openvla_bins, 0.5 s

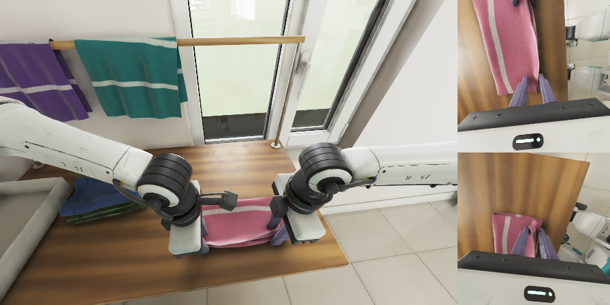R 117 207 444, -11 71 69, 12 70 -70, 28. L -64 219 430, 10 70 71, 12 70 -70, 28. Base. Head 0 42. Camera 466, 0 -74 -67

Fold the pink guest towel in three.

128 126 130 128 128 128 36 127 126 130 128 128 128 35 128 128 128 128 128
